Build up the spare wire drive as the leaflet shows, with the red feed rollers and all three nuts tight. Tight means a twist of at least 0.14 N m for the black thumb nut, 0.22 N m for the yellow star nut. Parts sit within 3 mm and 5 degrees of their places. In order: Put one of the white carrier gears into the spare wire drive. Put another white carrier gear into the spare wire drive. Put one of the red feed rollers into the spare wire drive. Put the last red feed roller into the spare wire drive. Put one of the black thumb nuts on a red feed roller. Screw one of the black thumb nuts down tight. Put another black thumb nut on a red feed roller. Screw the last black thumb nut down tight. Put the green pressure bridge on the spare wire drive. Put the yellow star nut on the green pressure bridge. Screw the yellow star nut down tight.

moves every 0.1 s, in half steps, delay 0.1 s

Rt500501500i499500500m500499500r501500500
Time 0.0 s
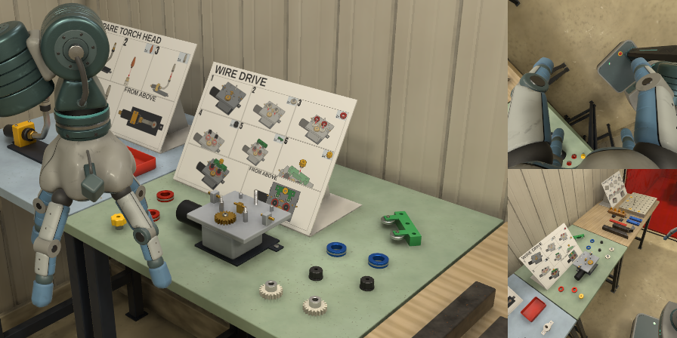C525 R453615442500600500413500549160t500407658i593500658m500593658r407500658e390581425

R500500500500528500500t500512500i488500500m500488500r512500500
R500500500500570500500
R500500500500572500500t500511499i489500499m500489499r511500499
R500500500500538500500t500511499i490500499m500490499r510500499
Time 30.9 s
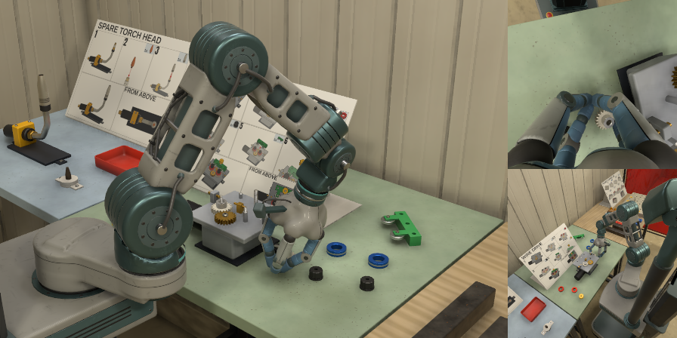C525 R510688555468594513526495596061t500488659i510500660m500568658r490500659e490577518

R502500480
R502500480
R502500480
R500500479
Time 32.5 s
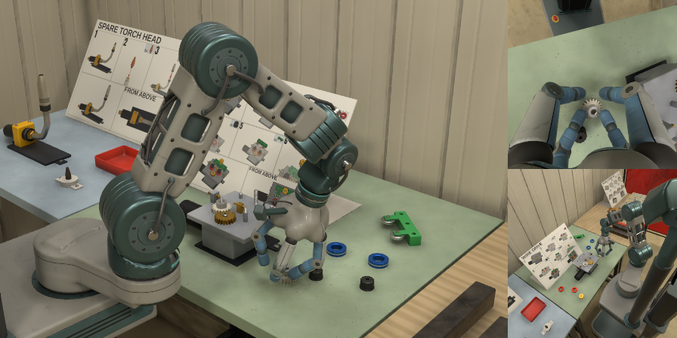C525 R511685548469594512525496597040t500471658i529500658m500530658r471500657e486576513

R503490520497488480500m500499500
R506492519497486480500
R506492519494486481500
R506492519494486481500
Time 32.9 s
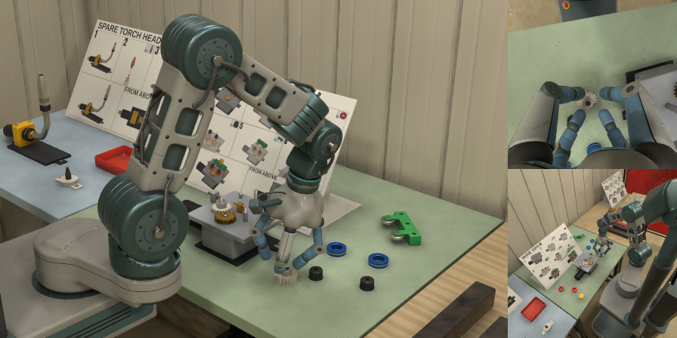C525 R512683552481598508516495599039t500471657i529500657m500529658r470500658e480573515

R506490522494486481500
R506490519494486481500
R506492519494486481500
R504492518495486484500
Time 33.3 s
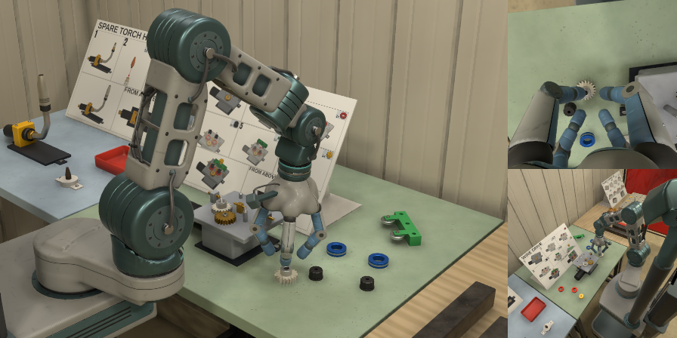C525 R514681557496600502503498600039t500471657i529500657m500529658r470500658e475571517

R503496511497490489500
hold
hold
hold
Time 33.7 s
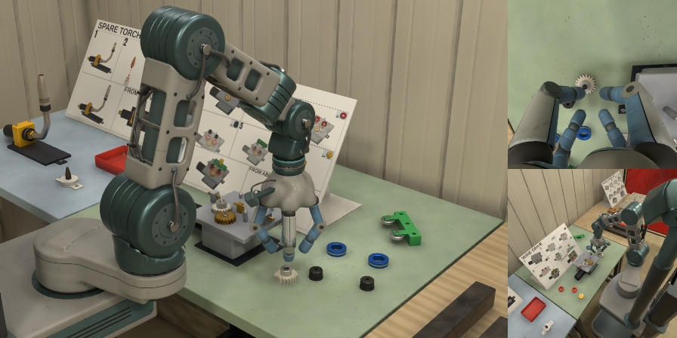C525 R515680558501600501499499600039t500471657i529500657m500529658r470500658e473571518

R497488485499506502500
R496478469499512502500
R496482470500512500500
R498498483500508500500
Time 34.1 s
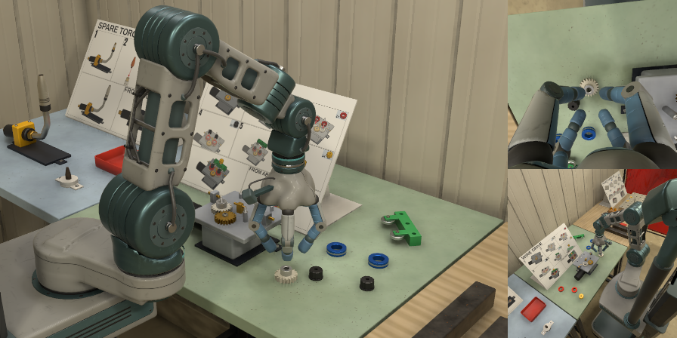C525 R514677554500600500504500600039t500471657i529500657m500529658r470500658e471570516

R498526492499506502500
R498550495
R499554497500502500500
R500544500
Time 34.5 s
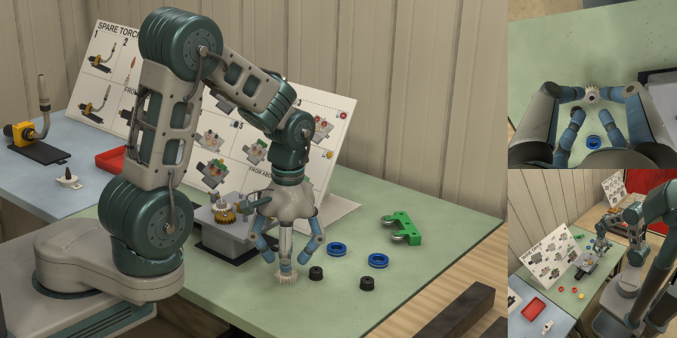C525 R514685552500600500508500600039t500471657i529500657m500529658r470500658e474571517

R498524499
hold
R500500500
hold
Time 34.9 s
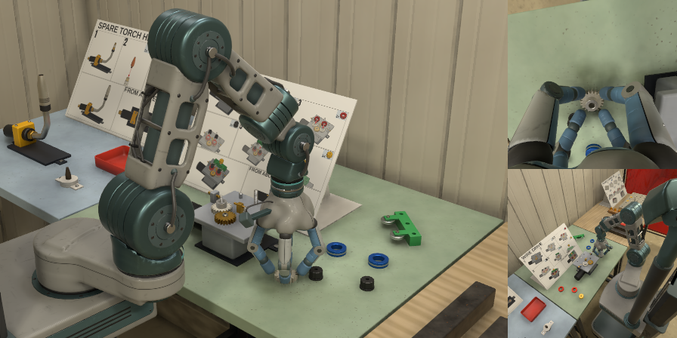C525 R514688552500600500508500600039t500471657i529500657m500529658r470500658e476572519

hold
Rt500505500i495500500m500494500r505500500
hold
Rt500505500i495500500m500494500r505500500
Rt500505500i495500500m500494500r505500500
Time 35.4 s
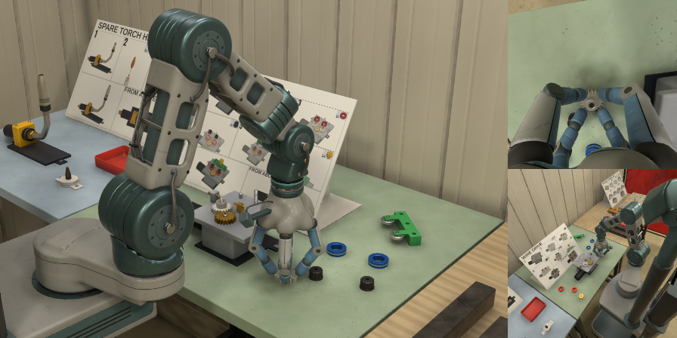C525 R514689552500600500508500600030t500475657i526500657m500524658r474500658e476572519

Rt500505500i495500500m500494500r505500500
Rt500505500i495500500m500494500r505500500
Rt500501500i495500500m500499500r505500500
Ri495500500m500499499r501500500
Rt500504498i495500498m500493497r505500497
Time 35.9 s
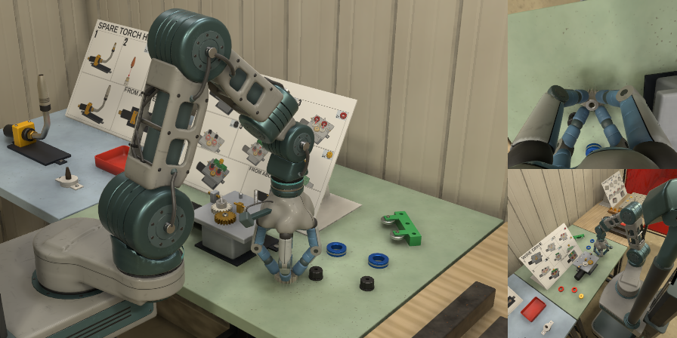C525 R514688552500600500508500600023t500478658i521500658m500520659r479500659e476572519

Rt500508497i491500495m500488495r510500495
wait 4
R497476501500504500500
R491448504500510500500
R479424514500522500500
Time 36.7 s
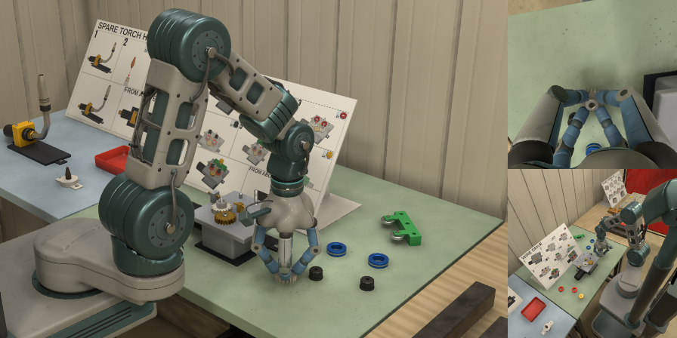C525 R514687552500600500509500600023t500479658i521500658m500520659r479500658e475571518

R469414524500534500500t500508496i489500495m500487494r512500495
R461414534500540500500t500509496i488500494m500486493r513500494
R458420541499542502500t500510495i487500493m500484492r514500493
R456436551499542502500
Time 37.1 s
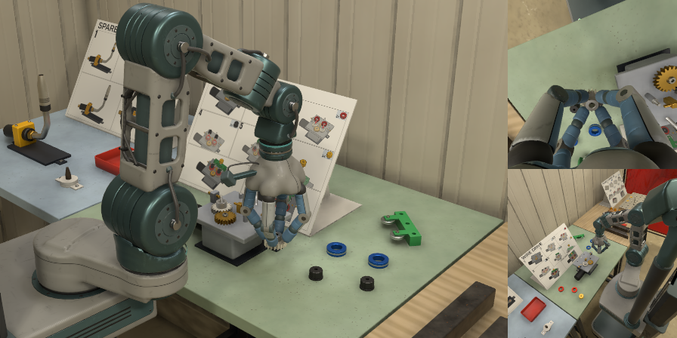C525 R508670557501600500531499595023t500479658i521500658m500520659r479500658e465568511

R458454561499540502500
R459474569500538500500i487500494
R460490569502534501500
R470508552502524501500
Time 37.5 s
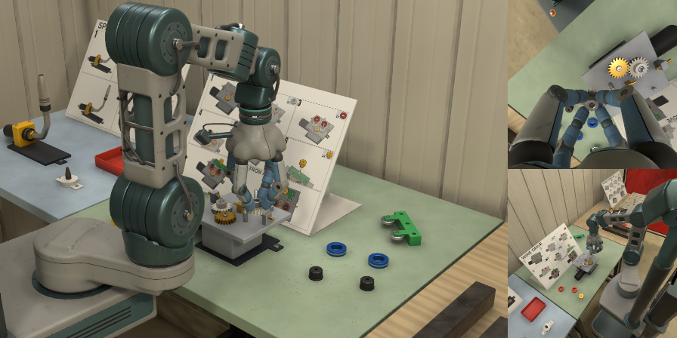C525 R498659571501600500560499580023t500479658i521500658m500520659r479500658e463567514

R484518530500512500500
R494516511500506500500
R498506504
hold
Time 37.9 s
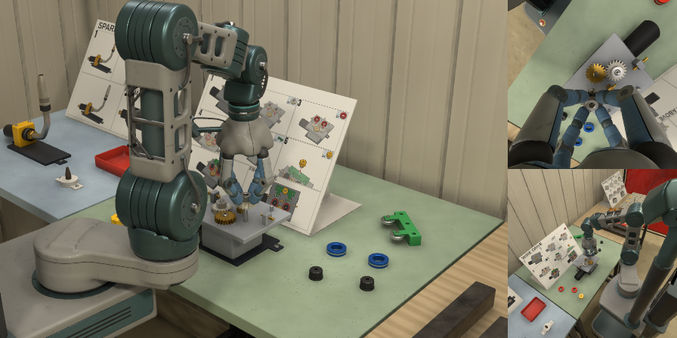C525 R494662576501600500567500574023t500479658i521500658m500520659r479500658e464567517

hold
R500504500502498501500
R500508500
R500512500502500501500
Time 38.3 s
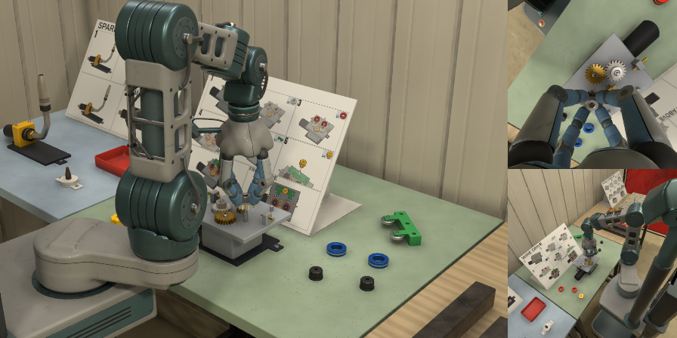C525 R494662577500600501567499575023t500479658i521500658m500520659r479500658e464567517

R500514500
R500516500
R500518500
R500522500
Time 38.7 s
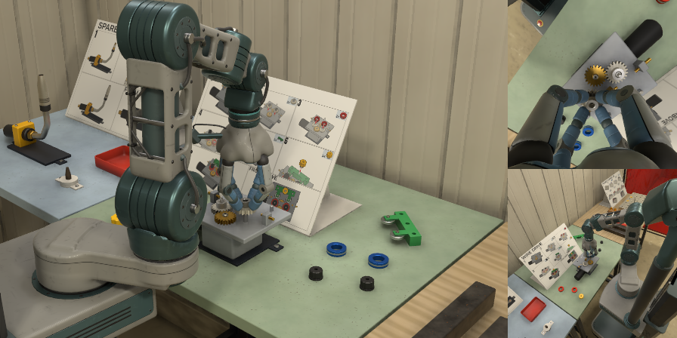C525 R494665577500600501567499574023t500479658i521500658m500520659r479500658e465568518

R500522500
R500522500
R500518500
R500512500
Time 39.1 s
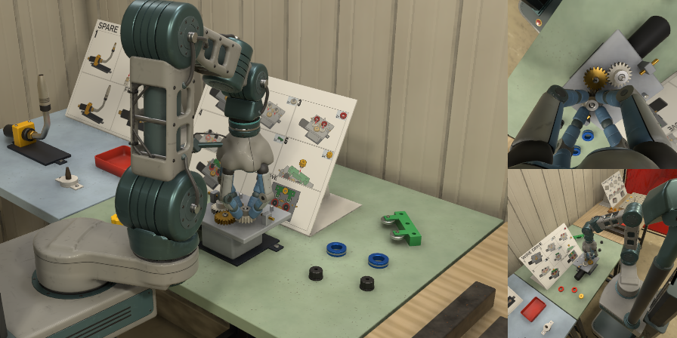C525 R494670577500600501567499575023t500479658i521500658m500520659r479500658e466568521

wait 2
Rt500510496m500485493
R500502500t500507497i491500496m500490495r510500496
Rt500500499i499500498m500499497r502500498
Rt500496500i505500500m500505499r496500500
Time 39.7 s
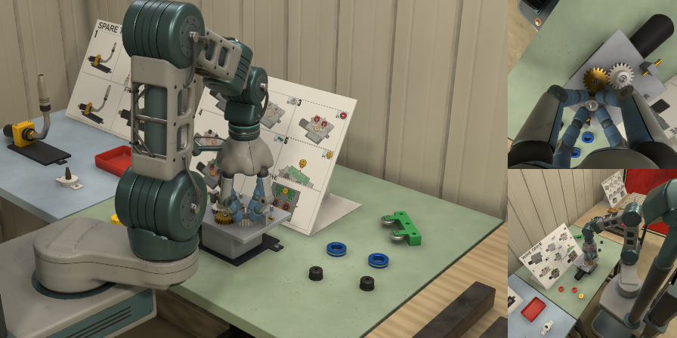C525 R494671577500600501567499575023t500478658i521500658m500520659r479500658e466568521

Rt500495500i506500500m500506499r495500500
Rr494500500
Rr495500500
R498486499t500490500i514500501m500511501r489500500
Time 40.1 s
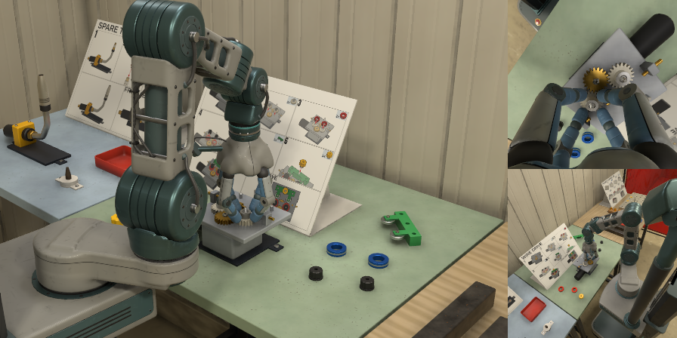C525 R494671577500600501567499574032t500474658i524500657m500525657r475500658e466568521

R498464499i516500501m500510500
R490452506500504500500i511500500m500508500
R473454520500512500500i503500500
R452464533498520499500i499500500
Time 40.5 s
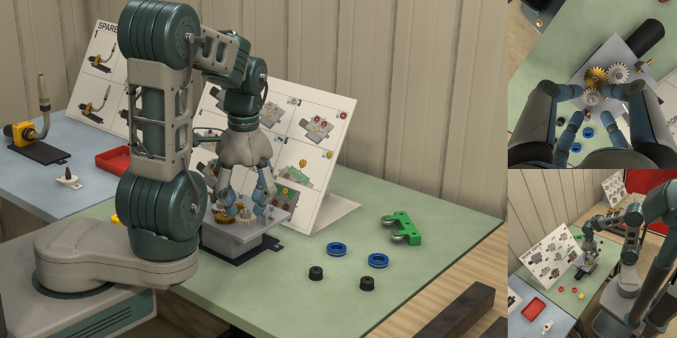C525 R494665577500600502567499574051t500465658i537500658m500535657r465500658e465567518

R433474548497526501500i498500500
R420488555499528502500
R414502558499526502500
R412516557499526502500
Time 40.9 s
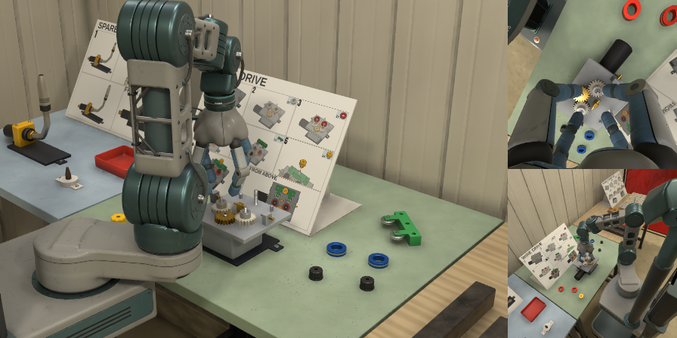C525 R478659588500600501581499559053t500464658i536500658m500536657r464500658e464567523

R414524558500526500500
R415532556500526500500
R417538553501526503500
R420542552501528503500
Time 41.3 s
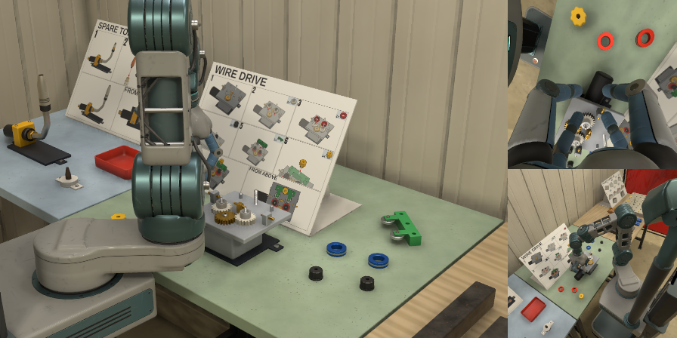C525 R462664598501600500590499545053t500464658i536500658m500536657r464500658e464568533

R422544551502530501500
R431542544502526501500
R444538536502522501500
R464526524502516501500
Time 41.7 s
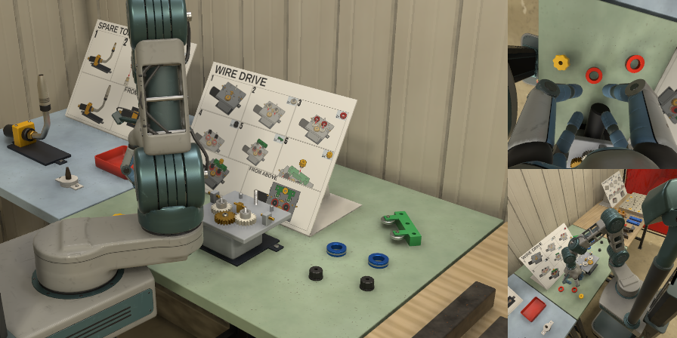C525 R446673609500600499597500526053t500464658i536500657m500536657r464500658e460569550

hold
hold
R501498498
R500500500
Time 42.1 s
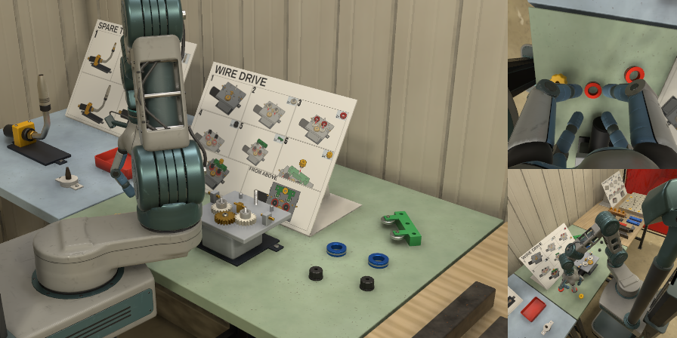C525 R441676612500600500598500519053t500464658i536500657m500536657r464500658e457570555

R500504500
R502520501
R501538503
R501552503
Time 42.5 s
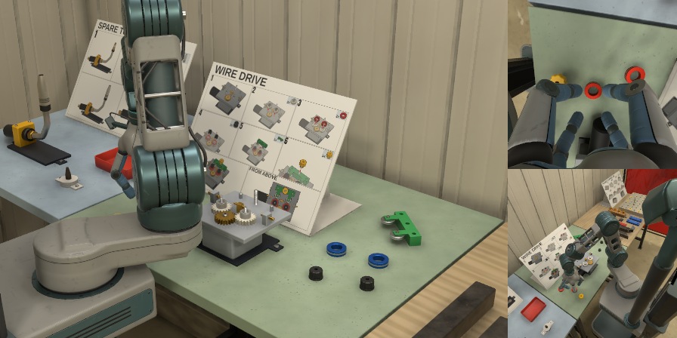C525 R441678612500600500598500519053t500464658i536500657m500536657r464500658e457570556

R500554500
R501544498
R500532500
R500518500
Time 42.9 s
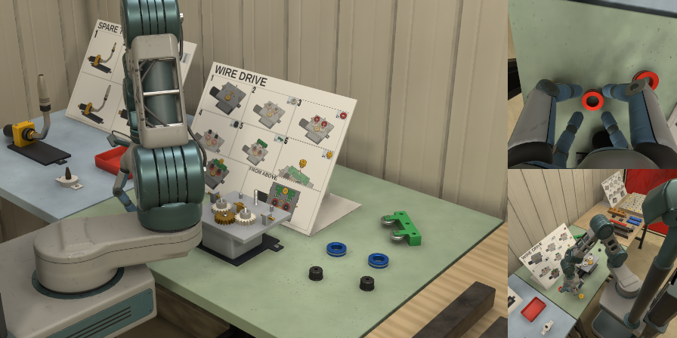C525 R441689612500600500598500519053t500464658i536500657m500536657r464500658e455573563

hold
hold
Rt500505500i495500500m500495500r505500500
hold
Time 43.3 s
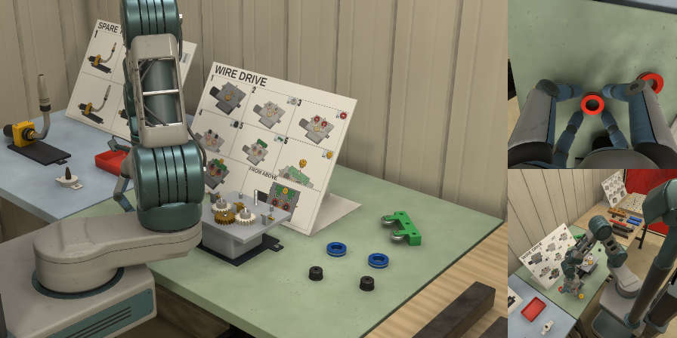C525 R441691612500600500598500519052t500464658i536500657m500536657r464500657e455573564

Rt500505500i495500500m500495500r505500500
Rt500505500i495500500m500495500r505500500
Rt500505500i495500500m500495500r505500500
Rt500505500i495500500m500495500r505500500
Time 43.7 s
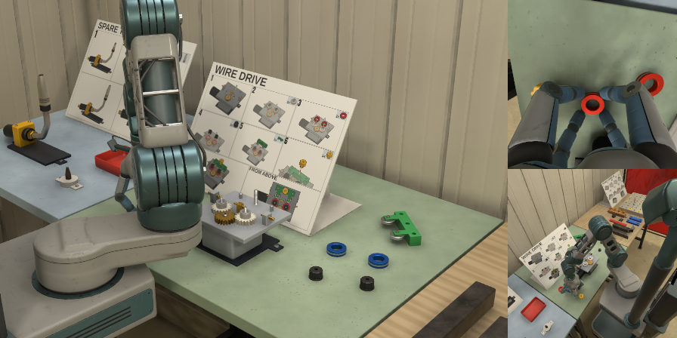C525 R441691612500600500598500519040t500470658i530500657m500530657r469500658e455573564

Rt500505500i495500500m500495500r505500500
Rt500505500i495500500m500495500r505500500
Rt500501500i499500500m500499500r501500500
Rt500505498i492500497m500492497r507500497
Rt500510495i485500493m500485493r514500493
Rt500513494i481500491m500480491r519500491
Rm500481491
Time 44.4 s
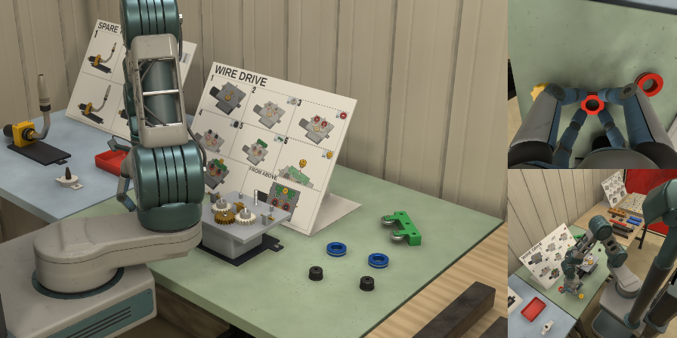C525 R441691612500600500598500519032t500475658i526500658m500526658r474500657e455573564

hold
hold
R504478497498496499500
R508452493498490499500
R524428486500480500500
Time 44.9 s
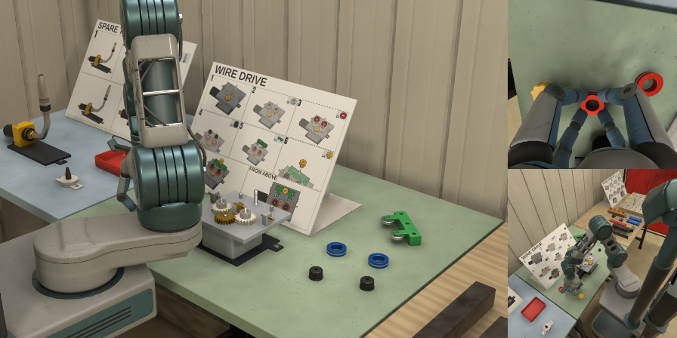C525 R442688612500600500598500521031t500475657i525500657m500526657r475500657e456572561

R541420474500470500500
R555420466500466500500
R561426463498464499500
R571440457498466499500
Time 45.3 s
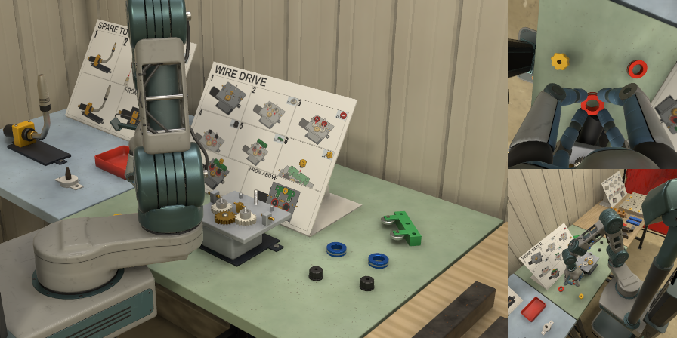C525 R449673607500600501592499538031t500475657i525500657m500526657r475500657e461569548

R580454452498470499500
R585466448498470499500
R587476449498468499500
R583488452498470499500
